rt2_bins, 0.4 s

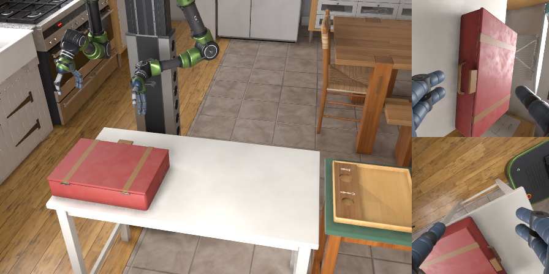R 425 -209 284, 7 0 -100, -92 39 -7, 89, tips 0 -54 146, 12 53 147, -12 53 147. L 406 116 212, 75 21 -63, 64 -1 77, 89, tips 0 54 145, 12 -53 146, -12 -52 146. Base. Camera 2033 859 1232, -80 -21 -56, -24 97 -1

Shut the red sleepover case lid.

1 128 128 128 128 128 128 73 128 128 128 128 128 128 128 128 128 128 128 128 128 128 128 73 128 128 128 128 128 128 128 128 128 128 128 128
